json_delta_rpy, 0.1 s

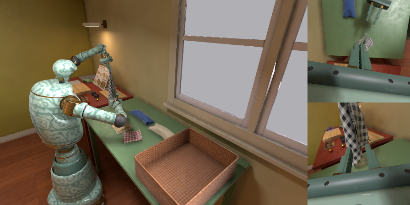R 504 56 184, 33 94 -4, 94 -33 0, 29. L 533 163 426, 13 -34 -93, -96 19 -21, 2. Base. Camera -79 -1315 819, 55 72 -43, 79 -61 0

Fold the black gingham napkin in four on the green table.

{"right": {"position": {"x": -1.3, "y": 3.6, "z": 0.1}, "rotation": {"roll": 0.1, "pitch": -0.1, "yaw": -1.6}}, "left": {"grip": 0.00}}
